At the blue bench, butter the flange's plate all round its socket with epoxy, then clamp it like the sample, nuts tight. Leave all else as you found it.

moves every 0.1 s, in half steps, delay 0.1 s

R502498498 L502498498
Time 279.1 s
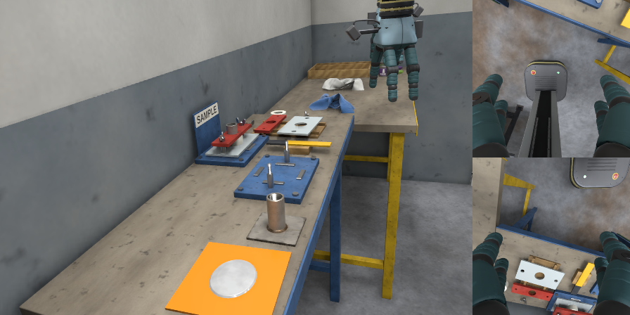C521 R602538513500600500493500400111t519434631i519566631m481566631r481434631e676465521 L574541429500600500507500600112t519566631i519434631m481434631r481566631e586496354

B503500499
B510498495
B520496490
B530494485
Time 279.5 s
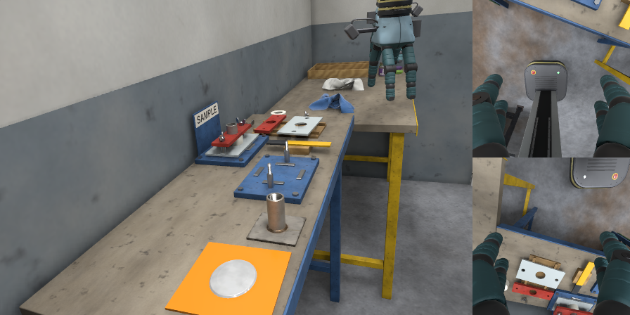C521 R601537514500600500493500400111t519434631i519566631m481566631r481434631e675465521 L572540430500600500507500600112t519566631i519434631m481434631r481566631e584496355

B539493481
B547491477
B552490474
B555489473
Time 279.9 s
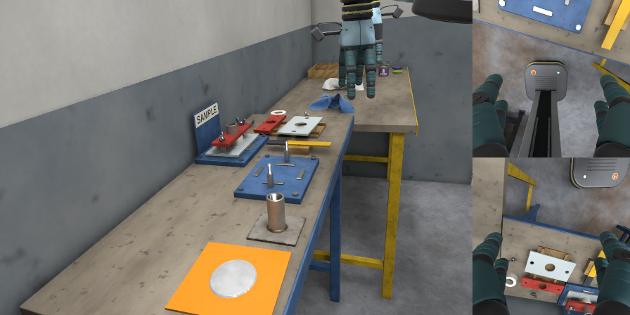C521 R588537524500600500486500401111t519434631i519566631m481566631r481434631e663465527 L553541443500600500514500599112t519566631i519434631m481434631r481566631e560496367

B556488472
B556488472
B554489473
B550491476
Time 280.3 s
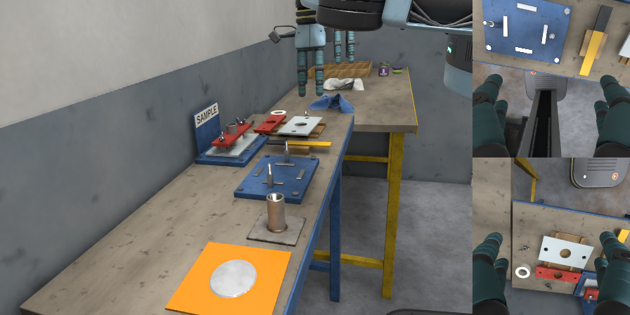C521 R576538536500600500479500402111t519434631i519566631m481566631r481434631e653465532 L536541458500600500521500598112t519566631i519434631m481434631r481566631e540496379

B543492479
L504498494 B535493483
B526495487
B517497492
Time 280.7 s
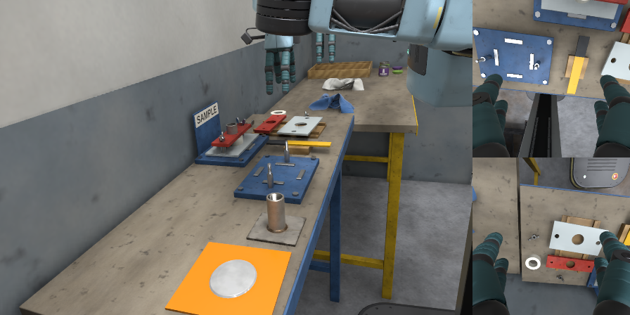C521 R566538547500600500473500404111t519434631i519566631m481566631r481434631e641465539 L521541471500600500527500596112t519566631i519434631m481434631r481566631e517496395

hold
hold
hold
hold
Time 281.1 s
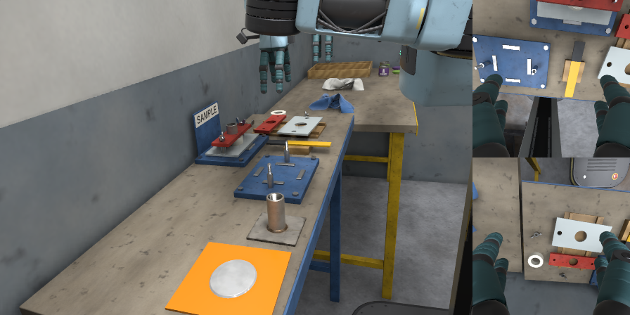C521 R566537548500600500472500404111t519434631i519566631m481566631r481434631e640465540 L520541472500600500528500596112t519566631i519434631m481434631r481566631e515496396

hold
L498500496t500499500i500501500m500501500r500499500
L497490478t500488500i500512500m500512500r500488500
L498480452500502500500
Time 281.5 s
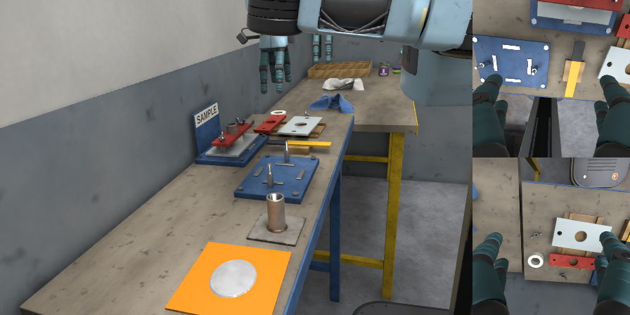C521 R565538548500600500472500404111t519434631i519566631m481566631r481434631e640465540 L520540471500600500528500596111t519563631i519436631m481436631r481564631e515496395

L494476418t500489500i500511500m500511500r500489500
L489480392500504500500t500489500i500511500m500511500r500489500
L486488377500504500500t500489500i500511500m500511500r500489500
L484492369t500489500i500511500m500511500r500489500
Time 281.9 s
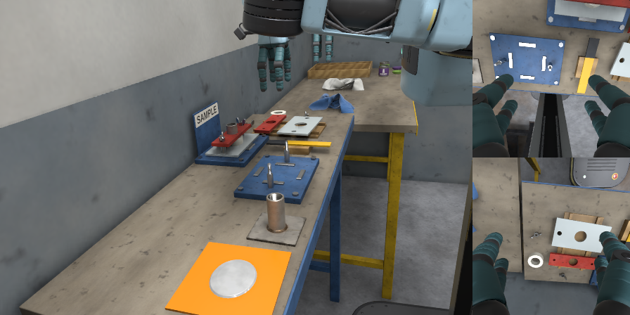C521 R566537548500600500472500404111t519434631i519566631m481566631r481434631e640465540 L518537458500600500529500596085t519550631i519449632m481449632r481551631e514495385

L484494367498504498500t500489500i500511500m500511500r500489500
L486496367498504498500t500489500i500511500m500511500r500489500
L486500367498506498500t500489500i500511500m500511500r500489500
L486504367498506500500t500490500i500511500m500511500r500489500
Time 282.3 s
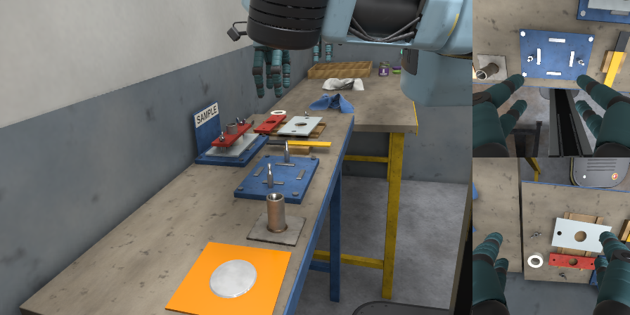C521 R565537548500600500472500404111t519434631i519566631m481566631r481434631e640465540 L514536433500600501532499595055t519534631i519463632m481463632r481537632e517498358

L486510367t500495500i500505500m500505500r500495500
L486518369498504500500t500497500i500505500m500505500r500495500
L486530371498504498500t500496499i500505499m500505499r500495499
L486544375498504498500t500492498i500512497m500512497r500488497
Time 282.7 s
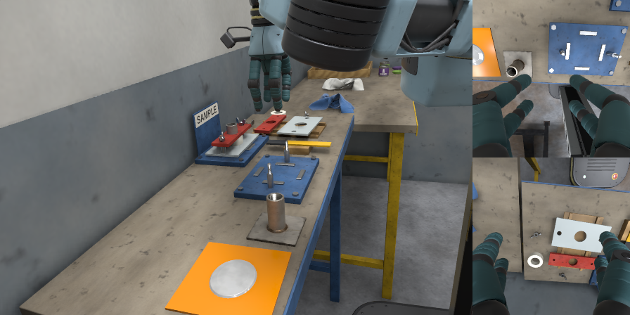C521 R565537548500600500472500404111t519434631i519566631m481566631r481434631e640465540 L511539411500600501535499594042t519528631i519470631m481470631r481530631e527503337

L489562386498504498500t500499500i500502500m500502500r500498500
L489580400498504500500t500502500
L492594424t500504501i500496501
L495600446
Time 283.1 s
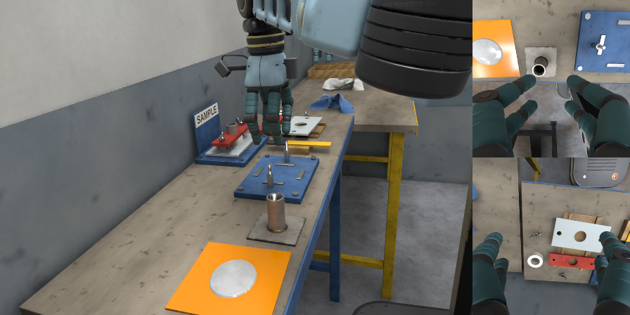C521 R565537547500600500472500404111t519434631i519566631m481566631r481434631e640465540 L509550394501600501536499593037t519527631i519473631m481473631r481527631e538506326

L499588470m500499500r500501500
L501568486
L502538494
L502516498
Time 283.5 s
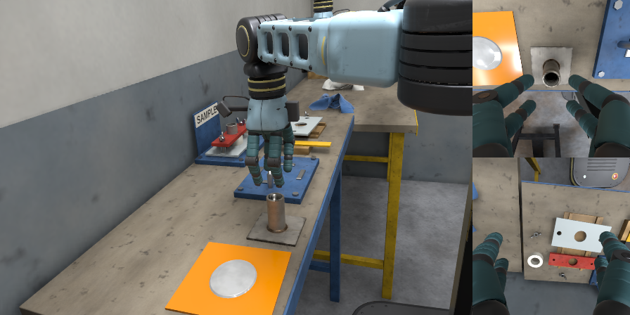C521 R565537548500600500472500404111t519434631i519566631m481566631r481434631e640465540 L509565389501600500537500593040t519528631i519472631m481472631r481528631e544510321

hold
hold
hold
hold
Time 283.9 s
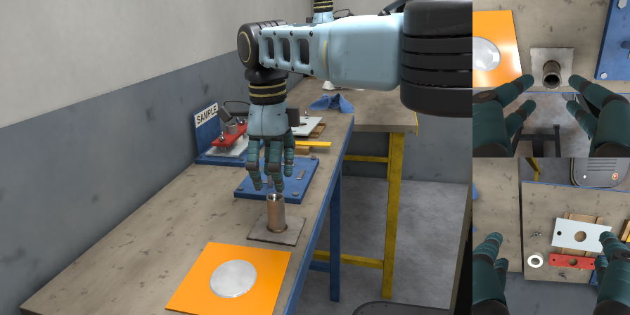C521 R565537548500600500472500404111t519434631i519566631m481566631r481434631e640465540 L509566389500600500537500593040t519528631i519472631m481472631r481528631e544510321

hold
L504498500
hold
hold
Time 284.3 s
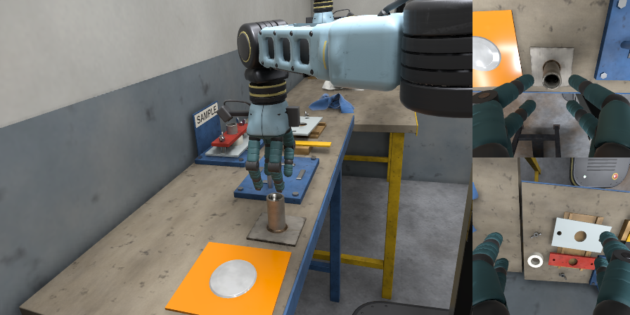C521 R565537548500600500472500404111t519434631i519566631m481566631r481434631e640465540 L509565389500600500537500593040t519528631i519472631m481472631r481528631e544510321

hold
L502518500500502500500
L502538500
L504556500
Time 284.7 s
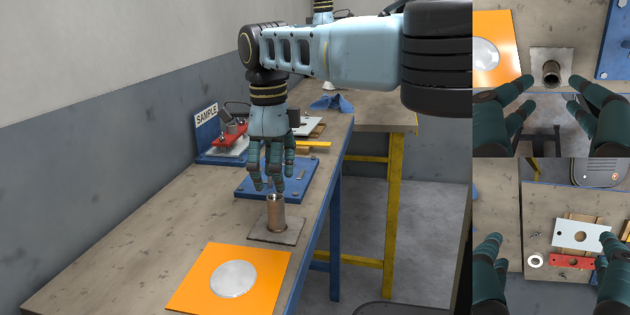C521 R565537548500600500472500404111t519434631i519566631m481566631r481434631e640465540 L509567389500600500537500593040t519528631i519472631m481472631r481528631e544510321

L502560500
L502554500
L502544498
L502526500e498496498
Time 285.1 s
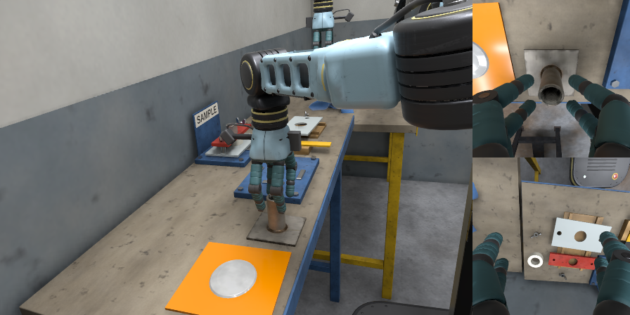C521 R565537548500600500472500404111t519434631i519566631m481566631r481434631e640465540 L509577389501600500537500593040t519528631i519472631m481472631r481528631e544513322

Le498494500
hold
Lt500494500i500506500m500506500r500494500
Lt500488500i500512500m500512500r500488500
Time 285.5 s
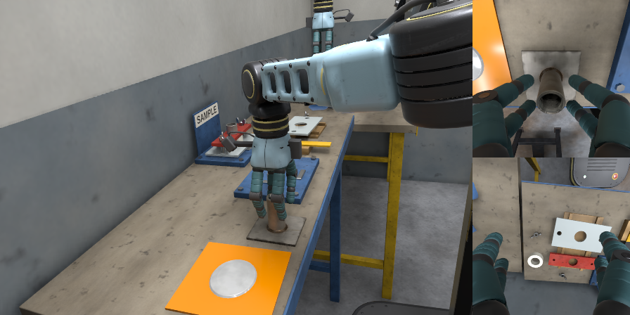C521 R565537548500600500472500404111t519434631i519566631m481566631r481434631e640466540 L509579389500600500538500593040t519528631i519472631m481472631r481528631e543512322

Lt500488500i500512500m500512500r500488500
Lt500488500i500512500m500513500r500487500
Lt500497499i500505499m500505499r500495499
Lt500493497i500510496m500510496r500490496
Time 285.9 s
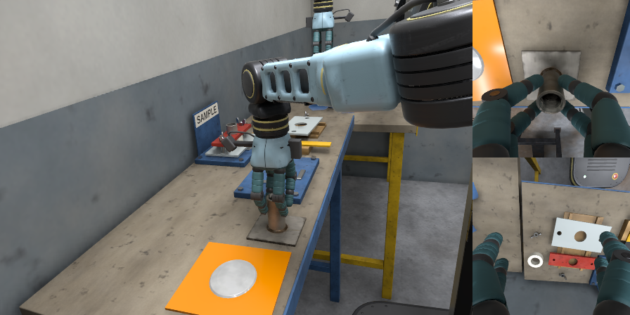C521 R565537548500600500472500404111t519434631i519566631m481566631r481434631e640466540 L509579389500600500537500593013t519514631i519485631m481486631r481514631e544512322

Lt500491496i500514494m500514494r500487494
Lt500494498i500508497m500507497r500493497
Lt500495498i500508497m500506498r500494498
Lt500494498i500509497r500496499
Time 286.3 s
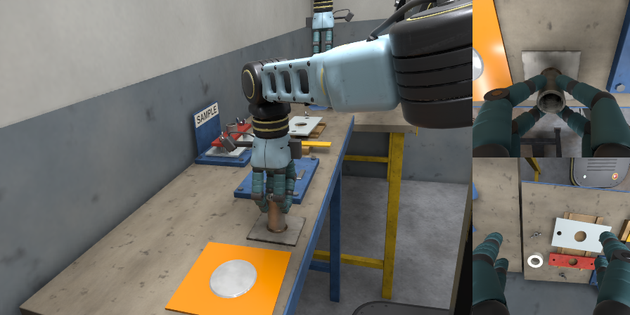C521 R565537547500600500472500404111t519434631i519566631m481566631r481434631e640466540 L509579389500600500537500593009t519512630i519487630m481491629r481509629e544512322

hold
hold
hold
hold
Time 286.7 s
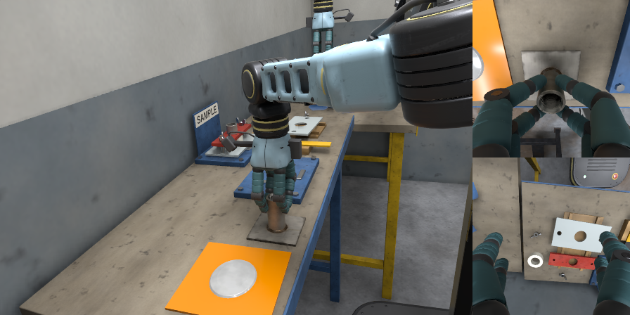C521 R565537548500600500472500404111t519434631i519566631m481566631r481434631e640466540 L509579389500600500537500593009t519512630i519487630m481491629r481509629e544512322

hold
hold
L502478498
L502454502
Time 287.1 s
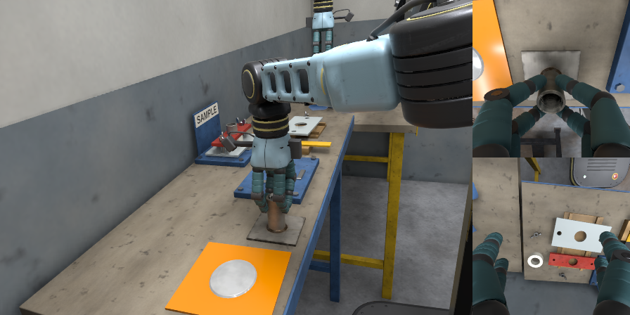C521 R565537547500600500472500404111t519434631i519566631m481566631r481434631e640466540 L509579389500600500537500593009t519512630i519487630m481491629r481509629e544512322

L503418514t499494498i500511496r500495498
L505394530t499493497i500513494m500506497r500494497
L509390560t499492497i500514494m500507497r500493497
L514404587t499491497i500515494m500507497r500493497
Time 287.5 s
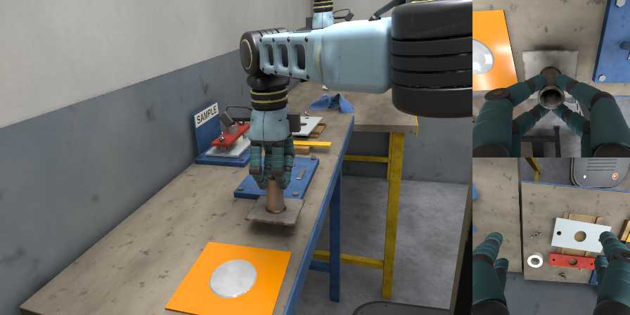C521 R565537547500600500472500404111t519434631i519566631m481566631r481434631e640466540 L509563393500600500537500593008t519512630i519488630m481492629r481507629e541509324

L515432615
L518456629t499492497i500514494
L518476635
L520490637e421490618
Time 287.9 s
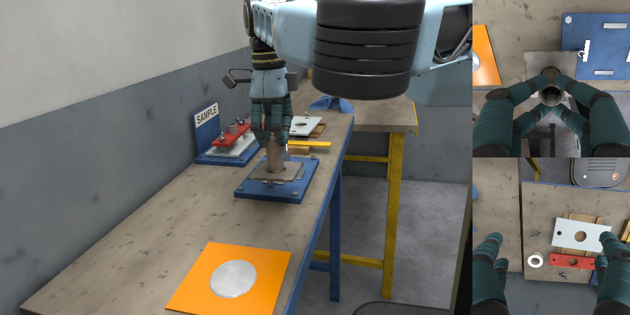C521 R565537548500600500472500404111t519434631i519566631m481566631r481434631e640466540 L512555414500600499537501593007t519511630i519488630m481493628r481507628e525508340

L520504637
L520518631
L515544605
L511568574
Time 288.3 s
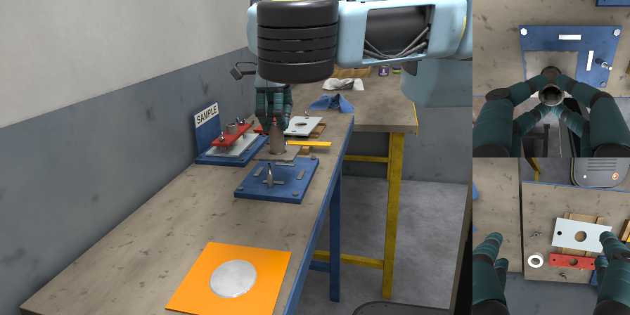C521 R565537548500600500472500404111t519434631i519566631m481566631r481434631e640466540 L515557437501600499538501593007t519511630i519488630m481493628r481507628e515508361

L506572538
L505558514
L502532500i501514493m501505498r501495497
L502514496
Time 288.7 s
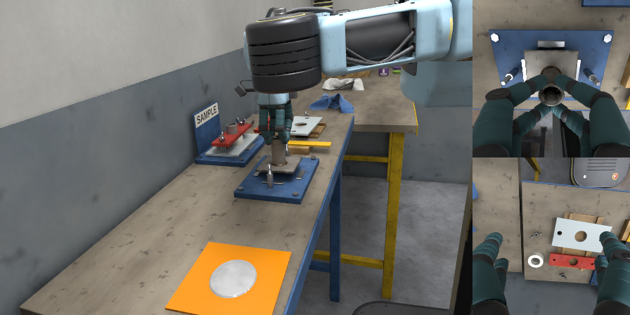C521 R565537548500600500472500404111t519434631i519566631m481566631r481434631e640466540 L516568442501600499537500593007t519511630i519488630m481493629r481507629e514512366

hold
hold
hold
hold
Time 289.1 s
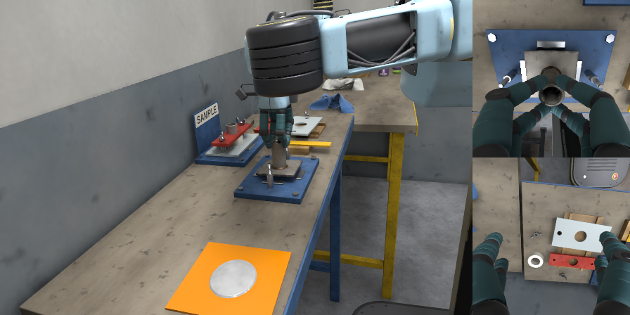C521 R565537548500600500472500404111t519434631i519566631m481566631r481434631e640466540 L516569442500600500537500593007t519512630i519488630m481493629r481507628e514513366

hold
hold
L502496496t499491496i501514493m501504498r501495498
hold
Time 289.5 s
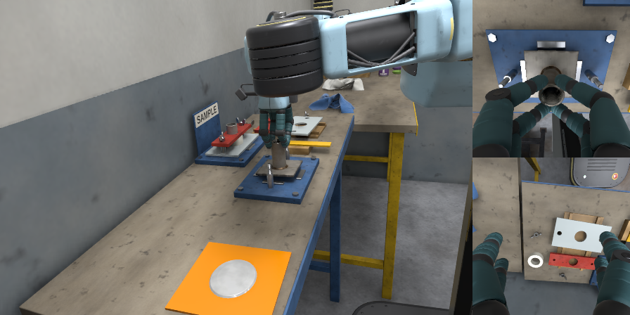C521 R565537548500600500472500404111t519434631i519566631m481566631r481434631e640466540 L516569442500600500537500593007t519511630i519488630m481493629r481507628e514513366

hold
hold
L502486498502500502500
L500482496504500502500i501514493m501504499r501495498
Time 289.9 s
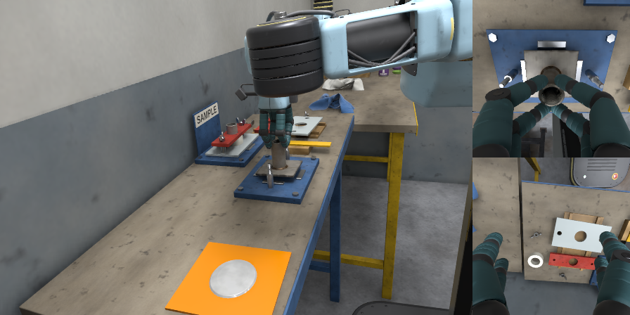C521 R565537548500600500472500404111t519434631i519566631m481566631r481434631e640466540 L516569442500600500537500593007t519511630i519488630m481493629r481507628e514513365

L500494496i501514493m501504499r501495498
L502514498504500502500i501514493m501504499r501495498
L502526498i501514493m501504498r501495498
L502526498i501514493m501504498r501495498
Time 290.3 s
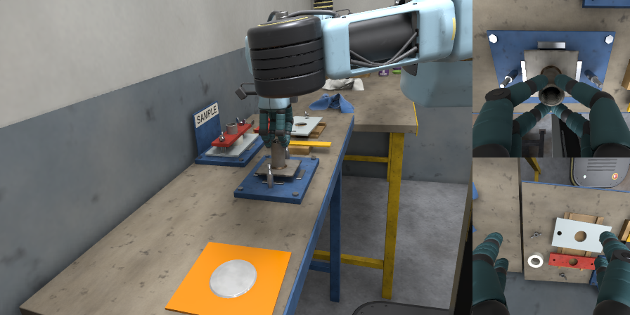C521 R565537548500600500472500404111t519434631i519566631m481566631r481434631e640466540 L516570442499600502537498593007t519511630i519488630m481493629r481507629e514514364

Li501514493m501504498r501495498
Li501514493m501504498r501495498
L502500498i501514493m501504498r501495498
Li501514493m502504498r502495498
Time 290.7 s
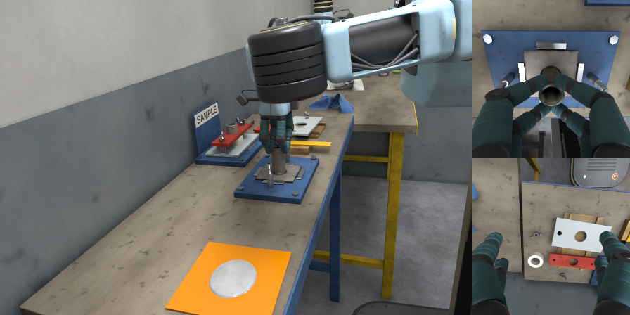C521 R565537548500600500472500404111t519434631i519566631m481566631r481434631e640466540 L516572442499600502537498593006t519511630i519488630m481493629r481507629e514515364

Li502514493m502504499r502495498
L502500498t499493497i501511495m501503499r501496498
Lt500498499i500504499m500501500r500499500
Lt500501500i500499500m500499500r500501500
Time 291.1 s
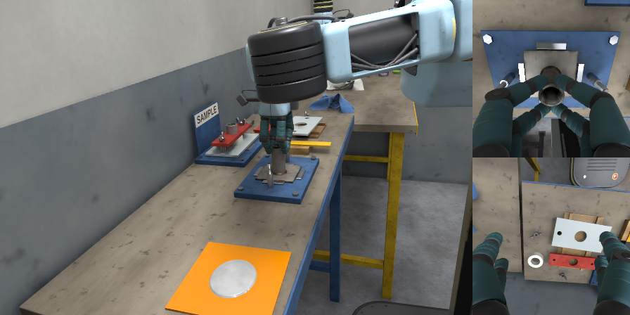C521 R565537548500600500472500404111t519434631i519566631m481566631r481434631e640466540 L516572442499600502537498593007t520512630i519488630m481493629r481507629e514515364

Lt500503500i500497500m500497500r500504500
Lt500505500i500495500m500495500r500506500
Lt499515500i500485500m500481501r500519501
Lt499516500i500483500m500478501r500522502
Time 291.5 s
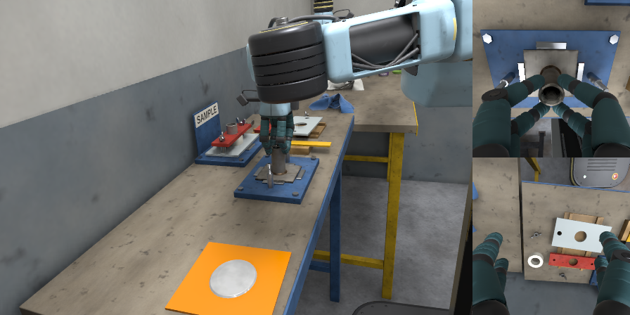C521 R565537548500600500472500404111t519434631i519566631m481566631r481434631e640466540 L516572442499600502537498593020t520518630i519482631m481487629r481513629e514515364

Lt499510500i500490500m500481501
L502498498t499502500i500497500m500493501r500507501
Lm500500501r500500501
hold
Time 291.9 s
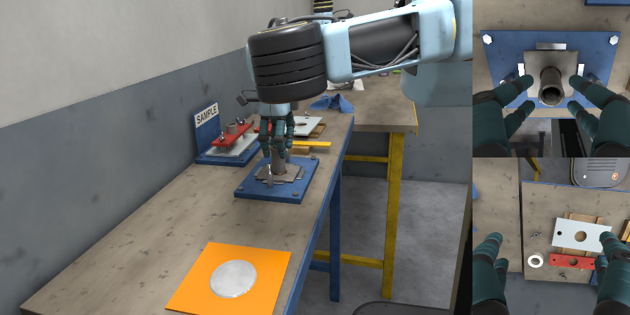C521 R565537548500600500472500404111t519434631i519566631m481566631r481434631e640466540 L516572442499600502537498593039t518527631i519472631m481471631r481529631e514515364

hold
Lr500499500
hold
hold
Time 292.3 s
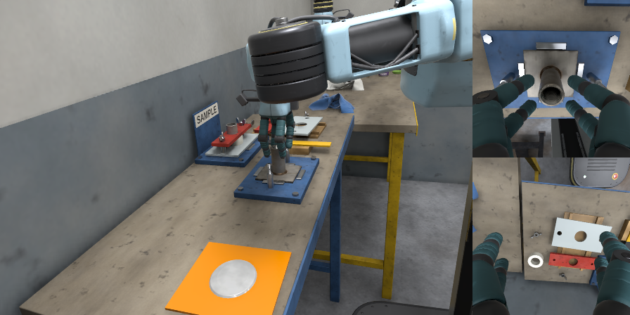C521 R565537548500600500472500404111t519434631i519566631m481566631r481434631e640466540 L516572442499600502537498593038t518527631i519472631m481473631r481527631e514515364

L502478498
L502460500500496500500
L500450506500484500500
L503456516500468498500t500505501i500495501m500495500r500505500
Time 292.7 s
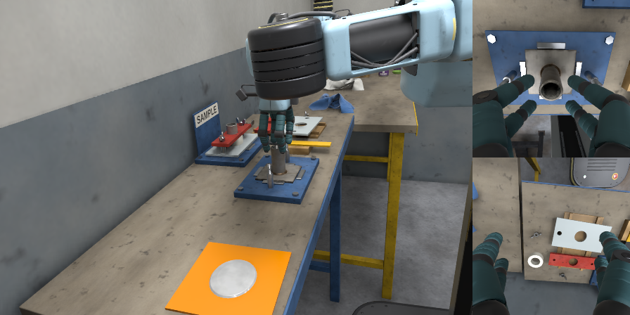C521 R565537548500600500472500404111t519434631i519566631m481566631r481434631e640466540 L516567442499600503535498594038t518527631i519472631m481473631r481527631e514513364

L503470528500450498500
L504482536500436498500i500496500
L502492540500428498500
L504496540500424498500
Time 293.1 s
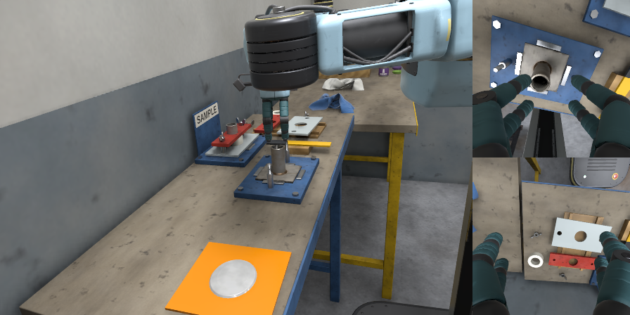C521 R565537548500600500472500404111t519434631i519566631m481566631r481434631e640466540 L516563448500600502501498600047t518532632i519468631m481469631r481531631e513511371

L504496538500424498500e496496542
L504498538500424498500e496490544
Re498500502 L504498540500424498500e498494544
L504498540498424498500
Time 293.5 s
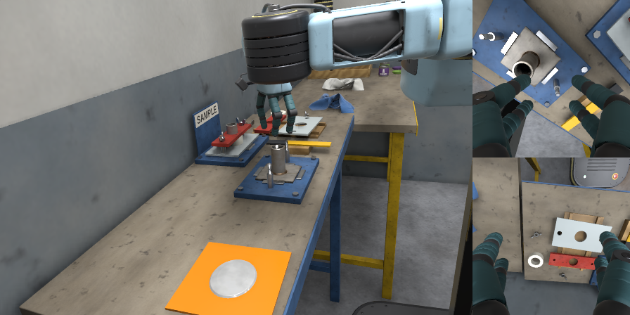C521 R565538548500600500472500404111t519434631i519566631m481566631r481434631e640466540 L516563455500600501457499590047t518532632i519468631m481468631r481532631e512511378

L504496540500424498500
L504500540500426498500
L504500540500426500500
L504500540498424500500
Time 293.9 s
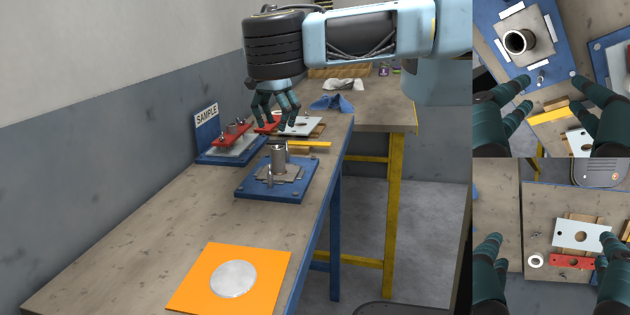C521 R565537548500600500472500404111t519434631i519566631m481566631r481434631e640465540 L517563463501600501421501562047t518532632i519468631m481468631r481532631e513511386

L504498540498424500500
L504498540498424500500
L504498540500426500500
L504498540500424500500
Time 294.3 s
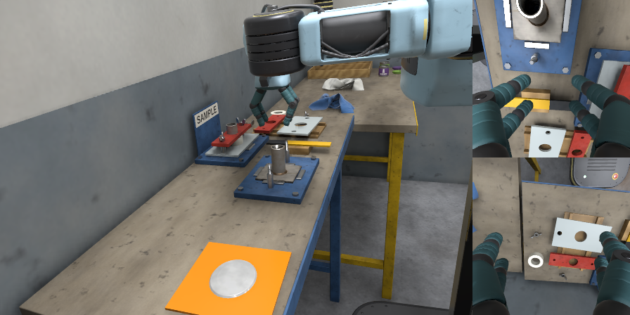C521 R565537548500600500472500404111t519434631i519566631m481566631r481434631e640465540 L517563470501600499402502521047t518532632i519468631m481468631r481532631e514511394

L504500540500424500500
L506500540498424500500
L506500540498426500500
L504500540498426500500
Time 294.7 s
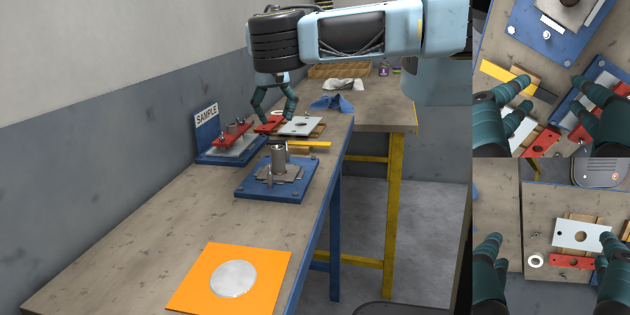C521 R565537548500600500472500404111t519434631i519566631m481566631r481434631e640465540 L518563477502600499403502475047t518532632i519468631m481468631r481532631e516511401

L504502538498426500500
L504506538498424500500
L504512538498424500500
L504516540498424500500
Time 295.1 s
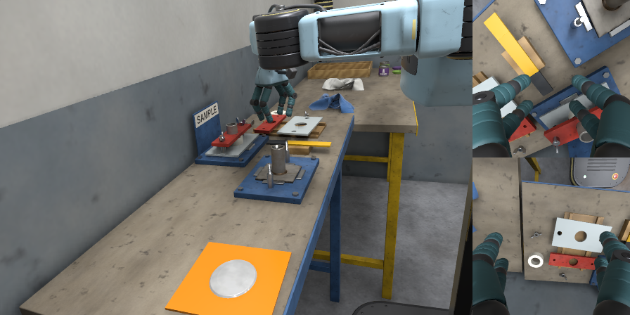C521 R565537548500600500472500404111t519434631i519566631m481566631r481434631e640465540 L518564485503600498424501435047t518532632i519468631m481468631r481532631e519511409

L504526538498428500500
L504534536498434500500
L503544526500450502500
L503544516500466502500
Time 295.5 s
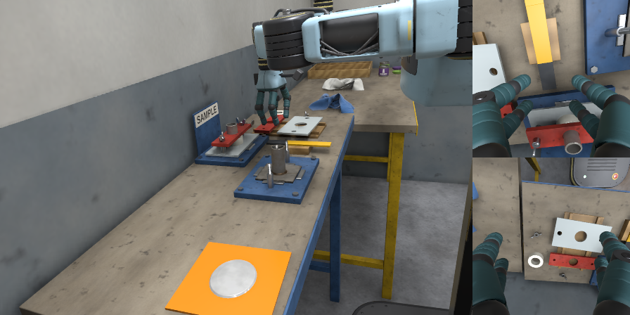C521 R565537548500600500472500404111t519434631i519566631m481566631r481434631e640465540 L519570491504600497455500411047t518532632i519468631m481468631r481532631e523513416

L502532506
hold
hold
hold
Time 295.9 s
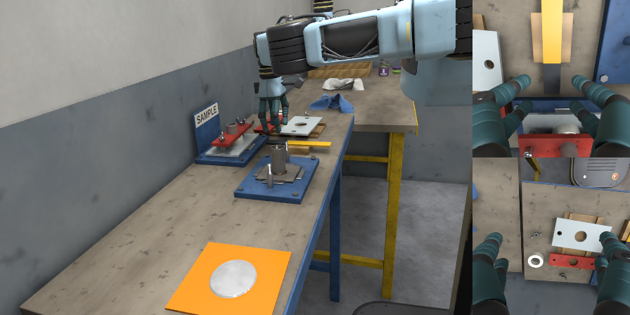C521 R565537548500600500472500404111t519434631i519566631m481566631r481434631e640465540 L519574492504600498462500408047t518532632i519468631m481468631r481532631e524515417

L500516496502498500500
L500534496
L500550494
L500554496
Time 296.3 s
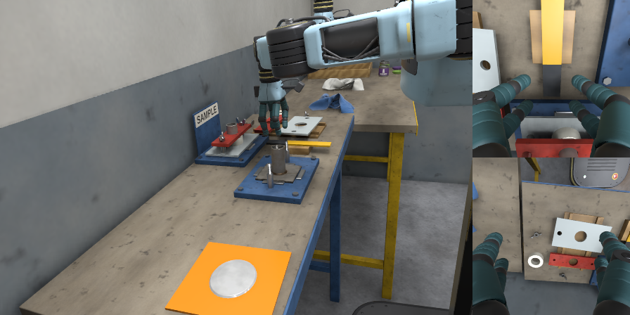C521 R565537548500600500472500404111t519434631i519566631m481566631r481434631e640465540 L519579492504600499463500407047t518532632i519468631m481468631r481532631e524518417

L500548496
L502538496
L502522498
hold
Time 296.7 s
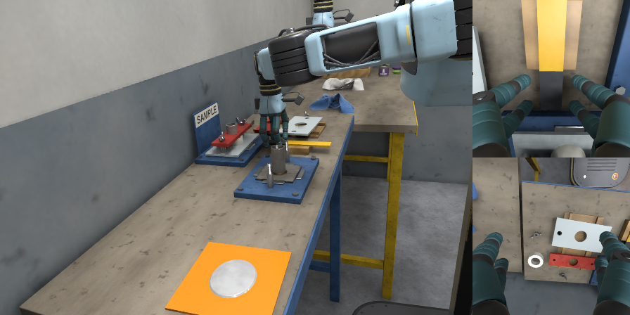C521 R565537548500600500472500404111t519434631i519566631m481566631r481434631e640465540 L519586492504600499463500407047t518532632i519468631m481468631r481532631e525521417

hold
Lt500493500i500506500m500506500r500494500
Lt500487500i500512500m500512500r500488500
Lt500487499i500512500m500512500r500488500
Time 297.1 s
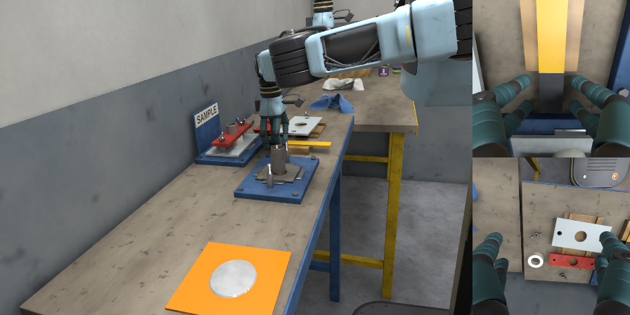C521 R565537548500600500472500404111t519434631i519566631m481566631r481434631e640465540 L519587492504600499463500407038t518526632i519472631m481472631r481528631e525521417

Lt500487499i500512500m500512500r500487500
Lt500494500i500510500r500494500
Lt500499499i500502499m500502499r500498499
L502498496500498500500t500490496i500516494m500516494r500485494
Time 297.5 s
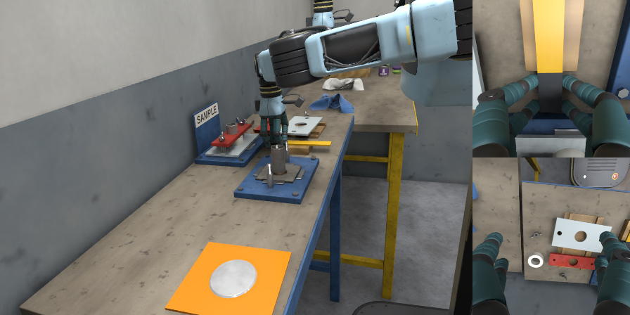C521 R565537548500600500472500404111t519434631i519566631m481566631r481434631e640465540 L519586492504600499463500407024t518519632i519479632m481479632r481520632e525521417

Lt500480491i500529486m500529486r500471486
Lt500474487i500537479m500537479r500463479
hold
Lt500476488r500465480
